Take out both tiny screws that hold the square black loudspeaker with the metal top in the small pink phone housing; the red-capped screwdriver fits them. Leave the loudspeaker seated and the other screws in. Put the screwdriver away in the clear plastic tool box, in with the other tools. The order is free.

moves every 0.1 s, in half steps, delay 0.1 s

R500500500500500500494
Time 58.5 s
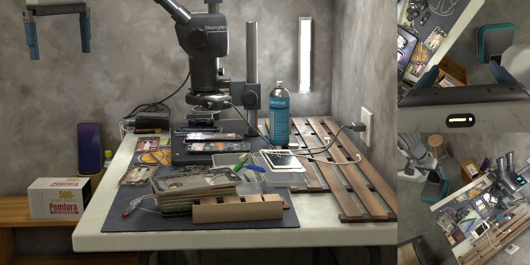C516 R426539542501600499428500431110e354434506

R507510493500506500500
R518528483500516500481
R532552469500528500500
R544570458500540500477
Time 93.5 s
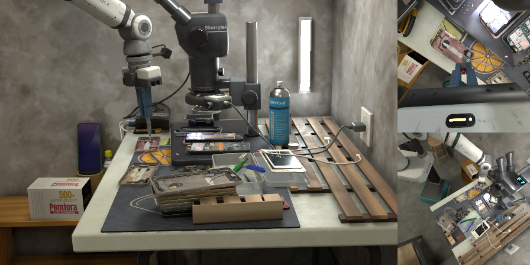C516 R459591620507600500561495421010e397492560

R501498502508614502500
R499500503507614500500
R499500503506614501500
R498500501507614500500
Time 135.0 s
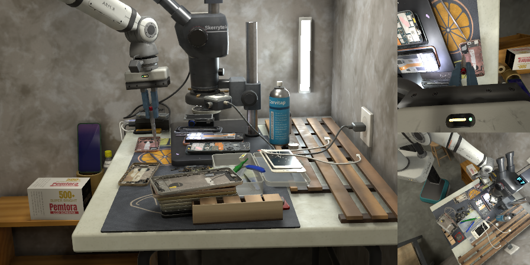C516 R463592621507600500401507493010e399497560

R499504498493386500500
R499504498493386500500
R499504498493386500500
R499504498493384500500
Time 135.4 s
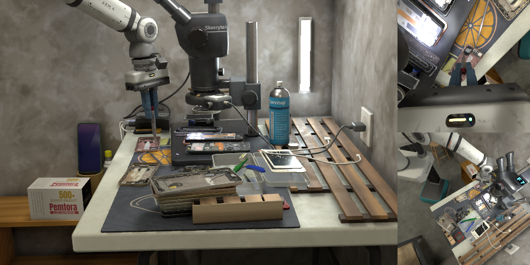C516 R463592621507600500429505429010e399497560

R499504498493384500500
R501504497493386500500
R501504497493386500500
R501504497493386500500
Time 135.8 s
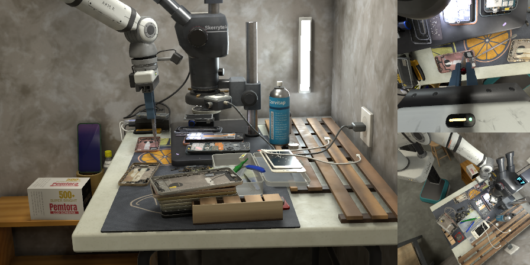C516 R462592620507600500513499401010e399496560

R499504498492386498500
R500504500492386498500
R502504499493384500500
R502504499493384500500
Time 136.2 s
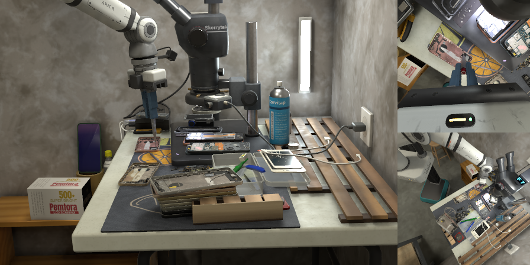C516 R463592620507600500581494442010e399496560

R502504499493386500500
R502504499493386500500
R500504500493386500500
R500504500493386500500
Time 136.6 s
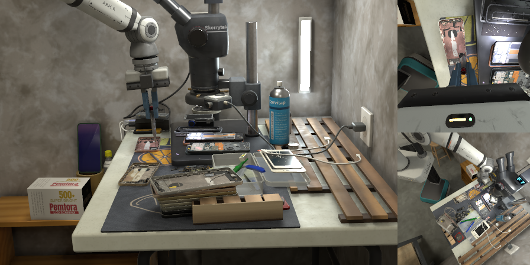C516 R463592620507600500598493520010e399496560

R501504502493384500500
R501502502493392500500
R499494498497430499500
R499486498500480500500
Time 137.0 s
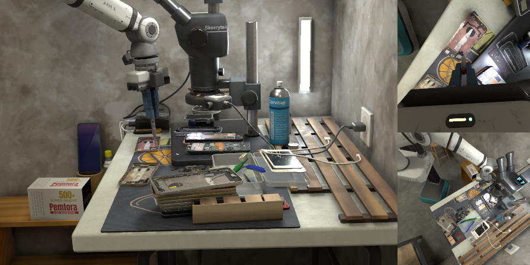C516 R463592620507600500564496576010e399497560

R500486500503540501500
R498494501504586499500
R500500500506608501500
R497500499507612500500
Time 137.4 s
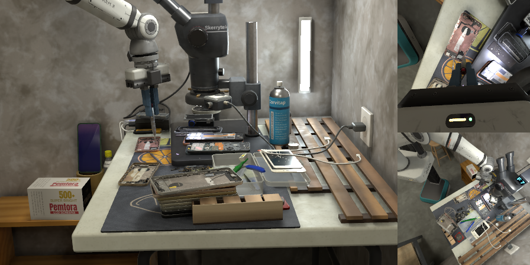C516 R463590620507600500587494549010e399495560

R499500498507614500500
R497498499507614500500
R498498501506614501500
R498500501506612501500
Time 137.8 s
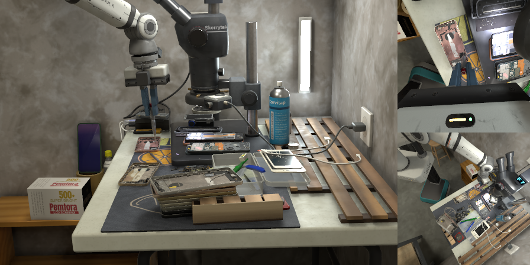C516 R463590620507600500591493460010e399495560

R498502501507612500500
R500500500507614500500
R500498500507614500500
R499500503507614500500
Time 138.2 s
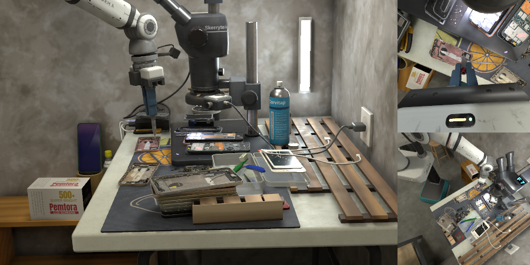C516 R462590620507600499543496410010e398495560

R499500503507614500500
R501500502507612500500
R503500501507612500500
R500500500507614500500
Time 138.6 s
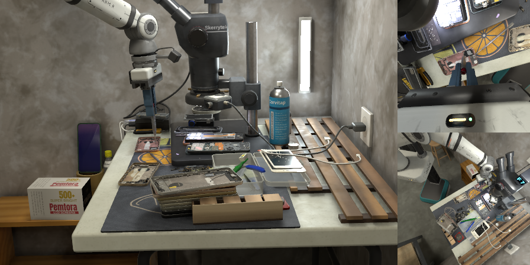C516 R463590621507600500455503411010e399496560

R500498500507614500500
R500498500507614500500
R503498501507614500500
R503500501507614500500
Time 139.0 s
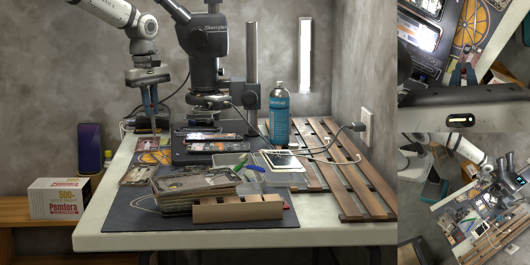C516 R463590621507600500404506473010e399496560

R502500499507612500500
R501500497507606500500
R499498498504568499500
R500500500502526499500
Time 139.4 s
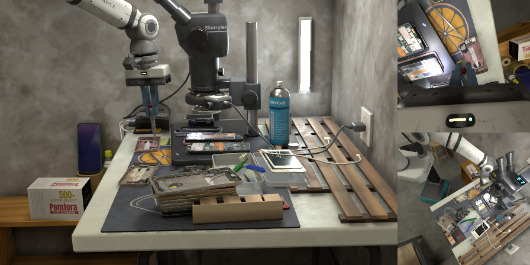C516 R463590621507600500409506541010e399496560

R501500502500504500500
R500500500
hold
R500500500
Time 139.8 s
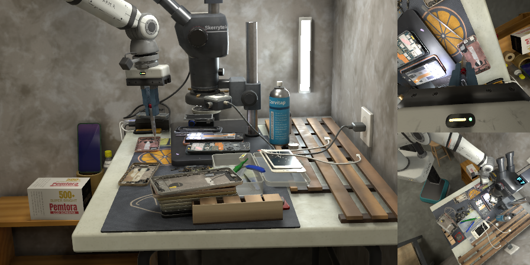C516 R463590621507600500410506542010e399496560

R500508500
R500516500500494500500
R498512501497456499500
R498504501494414499500
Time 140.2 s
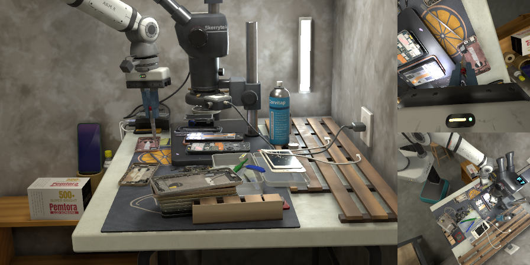C516 R463592621507600500408506538010e399497560

R498504501493390500500
R497502499493386500500
R497502499493386500500
R497502499493386500500
